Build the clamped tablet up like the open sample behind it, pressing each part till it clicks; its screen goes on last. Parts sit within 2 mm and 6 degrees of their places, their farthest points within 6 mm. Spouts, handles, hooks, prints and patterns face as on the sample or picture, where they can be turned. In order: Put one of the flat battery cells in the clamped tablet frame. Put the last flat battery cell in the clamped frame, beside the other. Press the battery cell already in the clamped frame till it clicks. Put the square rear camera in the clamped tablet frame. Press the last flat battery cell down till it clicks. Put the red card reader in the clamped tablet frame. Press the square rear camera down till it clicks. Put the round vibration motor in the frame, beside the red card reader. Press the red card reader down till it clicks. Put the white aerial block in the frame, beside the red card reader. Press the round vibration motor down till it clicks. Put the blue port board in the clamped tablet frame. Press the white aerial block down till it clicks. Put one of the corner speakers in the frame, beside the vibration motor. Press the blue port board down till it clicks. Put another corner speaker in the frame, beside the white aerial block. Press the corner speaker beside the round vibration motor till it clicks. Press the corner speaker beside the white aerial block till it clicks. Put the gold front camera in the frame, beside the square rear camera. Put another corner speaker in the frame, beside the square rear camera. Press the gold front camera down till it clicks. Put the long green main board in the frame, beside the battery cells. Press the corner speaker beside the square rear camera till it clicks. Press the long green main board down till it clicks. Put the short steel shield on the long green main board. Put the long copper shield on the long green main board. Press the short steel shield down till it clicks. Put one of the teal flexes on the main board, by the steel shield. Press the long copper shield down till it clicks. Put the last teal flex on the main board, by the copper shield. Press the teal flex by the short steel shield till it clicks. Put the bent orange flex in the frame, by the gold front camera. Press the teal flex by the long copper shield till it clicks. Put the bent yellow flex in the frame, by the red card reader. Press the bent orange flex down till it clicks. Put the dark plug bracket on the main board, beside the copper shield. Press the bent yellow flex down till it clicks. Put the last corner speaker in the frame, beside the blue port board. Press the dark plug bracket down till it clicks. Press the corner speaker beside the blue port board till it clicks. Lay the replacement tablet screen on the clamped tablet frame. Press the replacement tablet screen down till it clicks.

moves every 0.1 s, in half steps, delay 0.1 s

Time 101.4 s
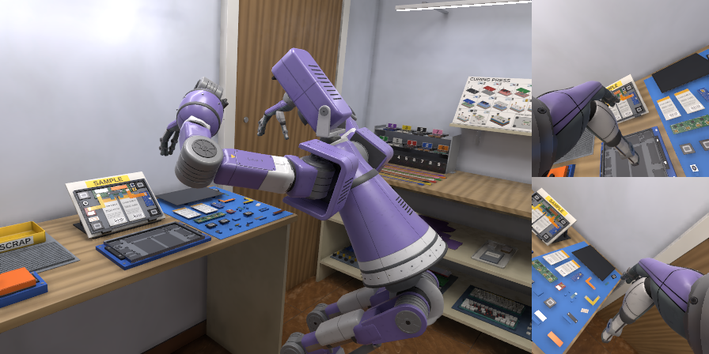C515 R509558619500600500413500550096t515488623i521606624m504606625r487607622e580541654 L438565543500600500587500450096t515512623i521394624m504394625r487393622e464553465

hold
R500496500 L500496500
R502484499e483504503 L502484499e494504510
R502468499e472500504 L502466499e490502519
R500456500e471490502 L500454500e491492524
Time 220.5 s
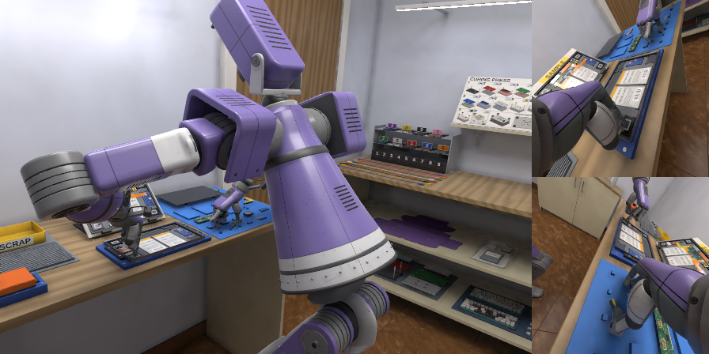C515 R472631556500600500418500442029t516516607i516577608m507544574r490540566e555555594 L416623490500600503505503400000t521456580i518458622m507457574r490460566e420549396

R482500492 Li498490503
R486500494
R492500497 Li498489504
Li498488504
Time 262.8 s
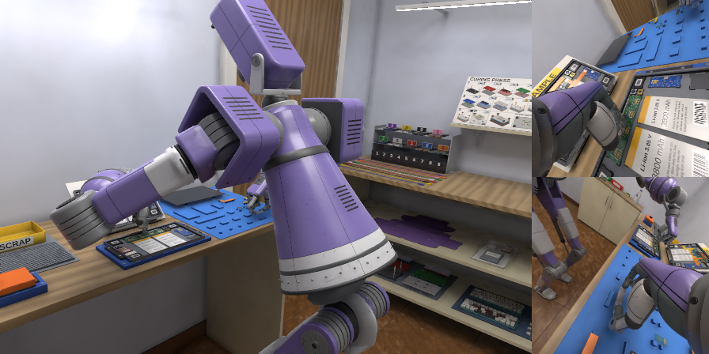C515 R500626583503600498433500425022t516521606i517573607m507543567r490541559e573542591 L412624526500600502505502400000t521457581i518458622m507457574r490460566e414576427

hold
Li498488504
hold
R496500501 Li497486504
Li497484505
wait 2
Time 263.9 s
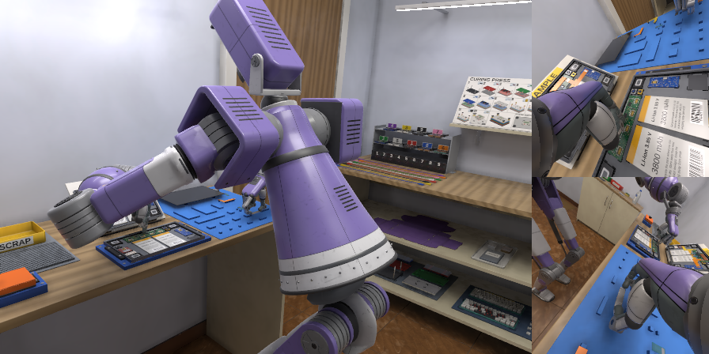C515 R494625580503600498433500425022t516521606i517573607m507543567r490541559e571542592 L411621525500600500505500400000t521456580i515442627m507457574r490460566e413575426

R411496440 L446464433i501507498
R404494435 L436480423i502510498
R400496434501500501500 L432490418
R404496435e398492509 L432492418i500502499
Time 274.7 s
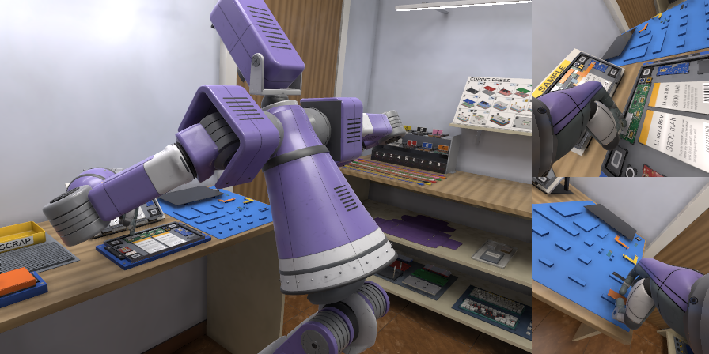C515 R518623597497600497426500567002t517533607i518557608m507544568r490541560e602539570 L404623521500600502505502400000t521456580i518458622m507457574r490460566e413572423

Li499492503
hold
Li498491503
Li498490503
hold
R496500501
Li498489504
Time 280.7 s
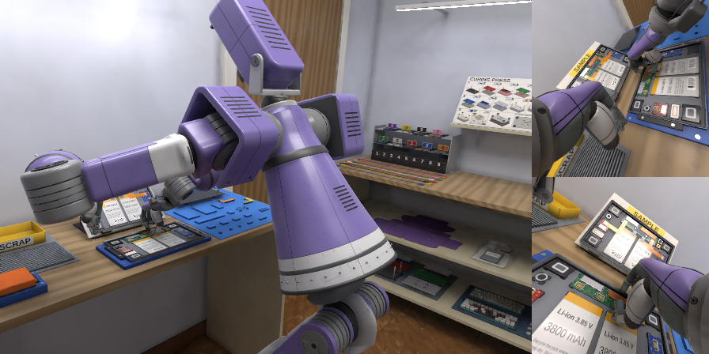C515 R415627532487599506428487568007t517531606i518563608m507543571r490540563e487561567 L388612495500600500505500400000t521456580i518452625m507457574r490460566e416554404

Rr500500502
Rr500500501
Rm500500501
hold
R500498500 L503500503
R501482501500498500500 L512502516
R504466504500496500500 L522504531
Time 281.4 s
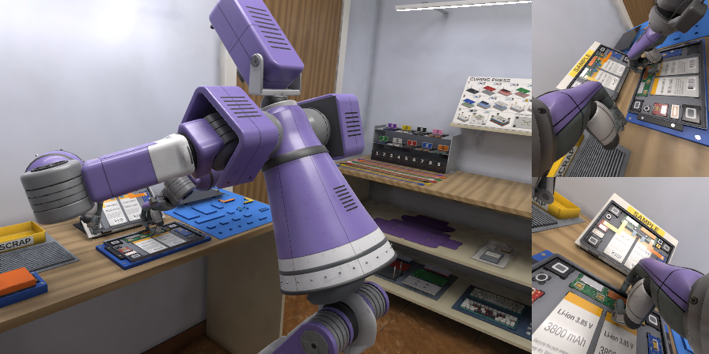C515 R415626532487599506428487568007t517531606i518563608m507543574r490540566e487561567 L388612495500600500505500400000t521456580i518452625m507457574r490460566e415554404

R503472503500496500500e518516511 L519504524
Re530558500 L509502510
Re535584488
Re535586479
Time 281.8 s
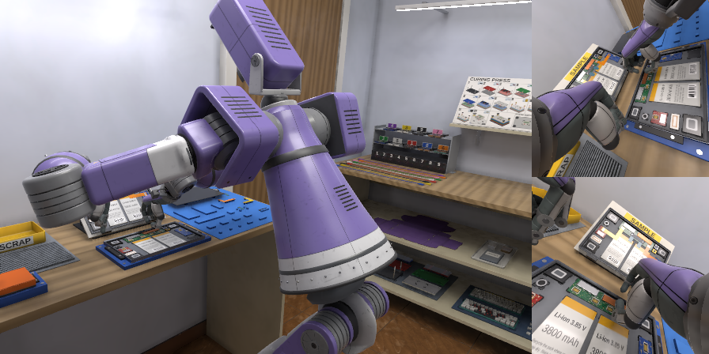C515 R415622532487599505427487567007t517531606i518563608m507543574r490540566e490565569 L391612499500600500505500400000t521456580i518452625m507457574r490460566e415557406

Re536586471
Re536582462
Re532576455
Re531570448
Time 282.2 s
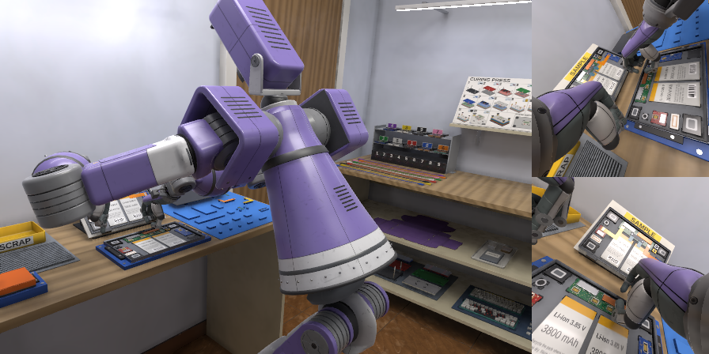C515 R415622532487599505427487567007t517531606i518563608m507543574r490540566e497582563 L391612499500600500505500400000t521456580i518452625m507457574r490460566e415557406

Re530568441
Re529562434
R508498509500494500500t500499500i500501500e532550452 L509504513
R525486531500480500500e546524507 L534508547
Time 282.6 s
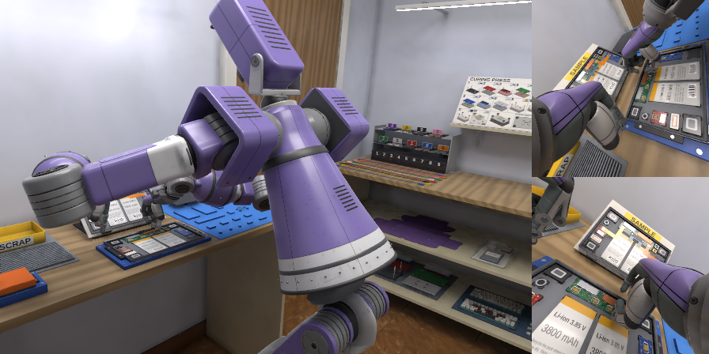C515 R415622532487599505426487566007t517531606i518563608m507543574r490540566e503596551 L391612499500600500505500400000t521456580i518452625m507457574r490460566e415557406

R542482553499468499500e562502557 L557512578
R552488564499464499500e572490578 L567510593
R553498565497462497500e581484578 L570512593
R556502565497462497500e585476577 L570512593
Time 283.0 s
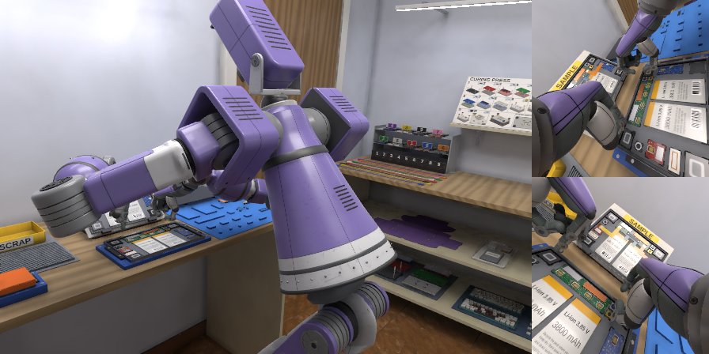C515 R424619543488599502413488549008t517530606i518564608m507543574r490540566e515598558 L402615515500600500505500400000t521456580i518452625m507457574r490460566e413565415

R553502565497462497500 L559512581500498500500
R553504565497462497500 L545510562
R553504565499462496500 L529506541
R556504565499462496500 L515502519
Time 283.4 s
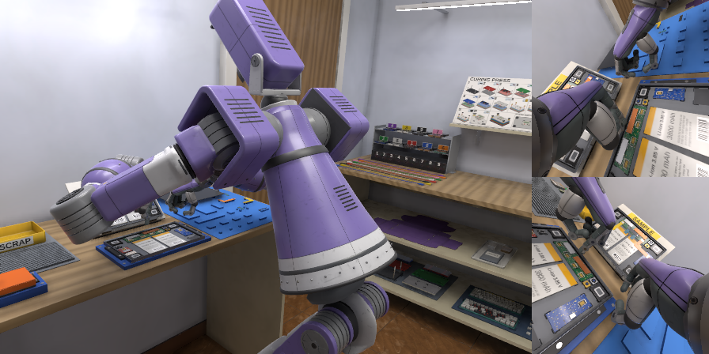C515 R435620556490599497403491523008t517530606i518564608m507543574r490540566e532592573 L413617530501600500506500400000t521456580i518452625m507457574r490460566e412575431

R555506564499462496500
R554504567497462497500
R553504565499462499500
R554504567500462497500
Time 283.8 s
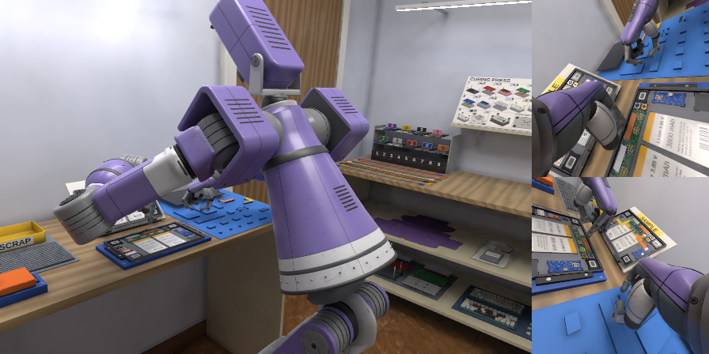C515 R445621568493600495400493500008t517530606i518564608m507543574r490540566e546582582 L415617531500600500506500400000t521456580i518452625m507457574r490460566e412576433

R555504564499462496500
R553504565499462496500
R553504565500460497500
R553504565502460496500
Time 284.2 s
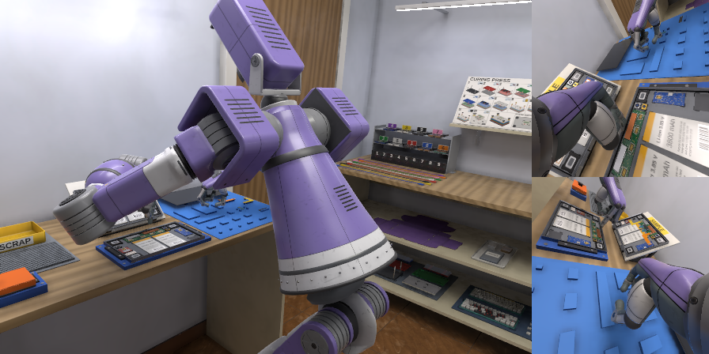C515 R458622583497600494405496470008t517530606i518564608m507543574r490540566e554574587 L415617531500600500506500400000t521456580i518452625m507457574r490460566e412576433

R553504562502462496500
R553506562502462496500
R553504562503462497500
R553504562503460497500
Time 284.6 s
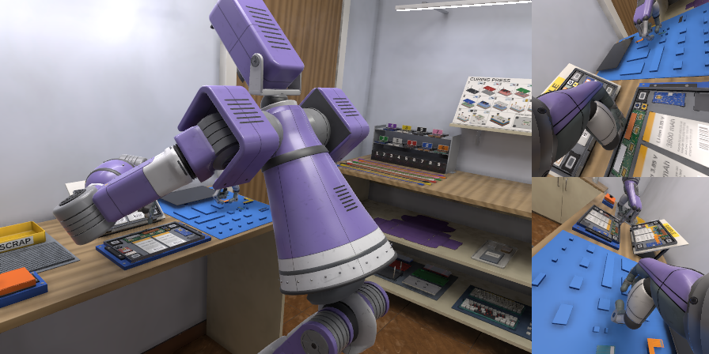C515 R469623596501600494416498446008t517530606i518564608m507543574r490540566e555571588 L415617531500600500506500400000t521456580i518452625m507457574r490460566e412576433

R549504558503464497500e480484510
R540502548500470497500
R529502533500480497500
R513502515501490499500
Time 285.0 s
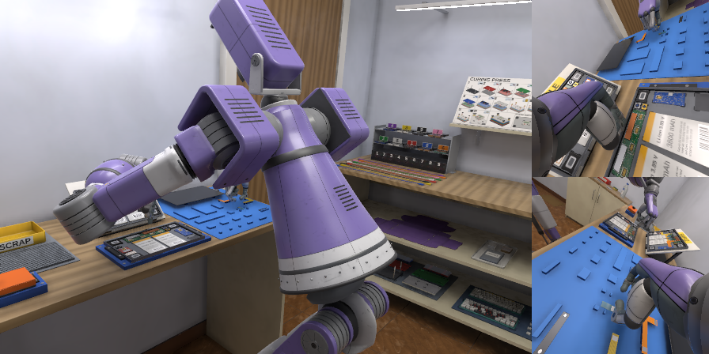C515 R478623607503600496430499429008t517530606i518564608m507543574r490540566e552568590 L414617531500600500506500400000t521456580i518452625m507457574r490460566e412576433

hold
hold
R500510500 L500506500
R501522501 L500514500
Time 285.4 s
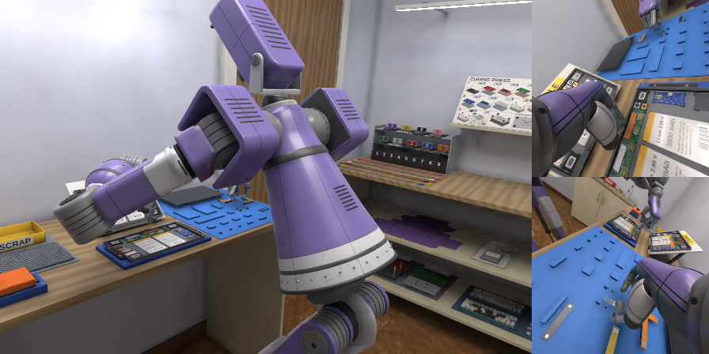C515 R480623608504600496433500426008t517530606i518564608m507543574r490540566e551568590 L415617531500600500506500400000t521456580i518452625m507457574r490460566e412576433

R500532500 L500520500
R500532500501498499500 L500520500
R500528500 L500518500
R501522499 L500514500
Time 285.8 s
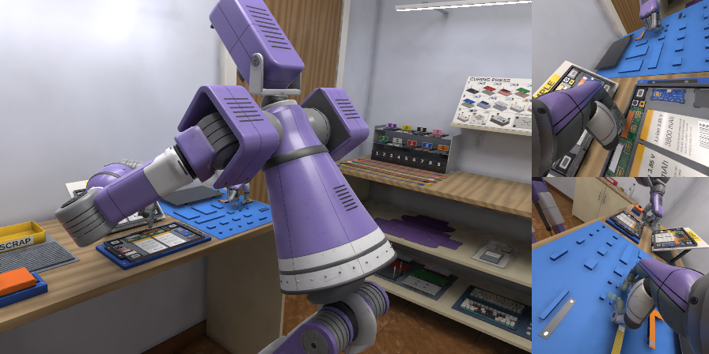C515 R480629609504600497433501425008t517530606i518564608m507543574r490540566e550570589 L415621531500600500505500400000t521456580i518452625m507457574r490460566e413577433

R501512499 L500508500
hold
hold
Rt500503500i500498500
Rt500505500i500496500
